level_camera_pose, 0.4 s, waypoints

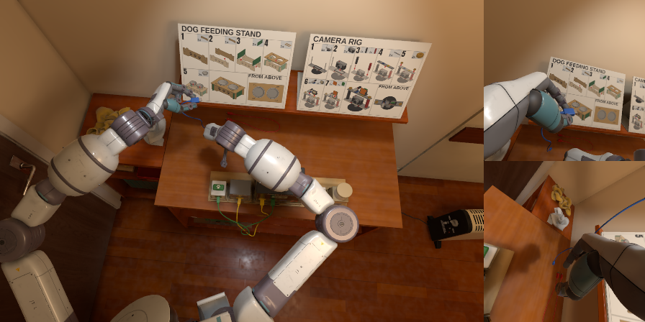R -63 1150 573, 34 89 31, -86 16 48, 24, tips 21 27 153, 22 89 155, 9 54 93. L -171 920 600, 71 66 25, 18 17 -97, 2, tips 26 -42 153, 28 -74 155, 9 -56 79. Base. Camera 2181, 1 93 38, 100 -1 0
R484788393534589531414516548024t500500500i500500500m500500500 L457730400571566525518517403002t500500500i500500500m500500500 B500500500

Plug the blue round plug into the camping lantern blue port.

R468803391528583548409507541024t500499500m500500499 L455720403573567513512505401001t504476491i501524490m500501501
